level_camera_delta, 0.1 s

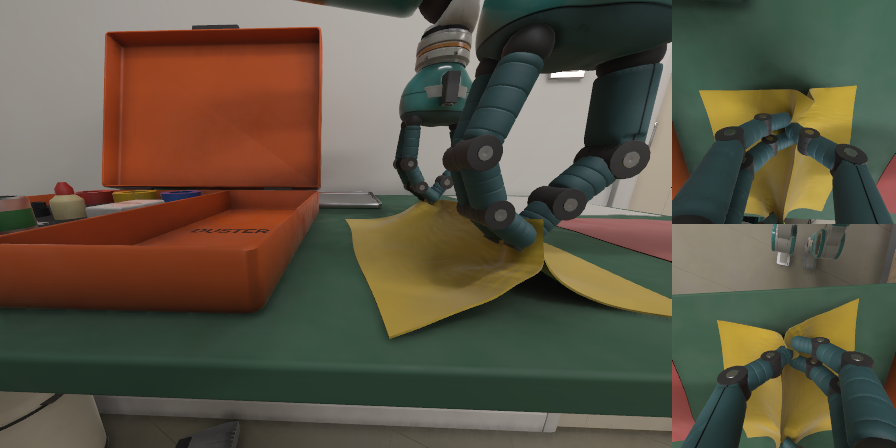R 120 33 134, 0 100 1, -100 -1 4, 0, tips 0 1 143, 12 15 143, -12 12 147. L 125 33 310, -1 100 0, 100 1 -4, 0, tips 0 10 142, 12 -1 144, -12 4 144. Base. Head 12 14. Camera 980, 0 25 97, 100 0 0

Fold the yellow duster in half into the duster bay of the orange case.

R500490499499499499500t500520486i500492497m500478490 L500491500500499500500t500483491i500512494m500515491 B500500500
